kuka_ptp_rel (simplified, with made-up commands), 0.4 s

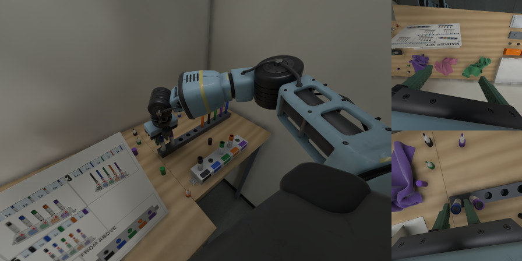R joints 124 27 -111 85 -94 63 50, 617 -139 88, 26 5 -96, 17 -98 0, 33. L joints 4 141 40 73 134 -107 19, 464 374 490, 0 0 -100, 0 100 0, 110. Torso joints 411. Base. Head -31 42. Camera 183 -43 523, 63 -38 -67, -51 -86 0

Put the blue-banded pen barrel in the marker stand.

R: PTP_REL {A1 0.04, A2 0.00, A3 0.04, A4 -0.04, A5 0.05, A6 0.07, A7 -0.06}
R: GRIP(0.0)
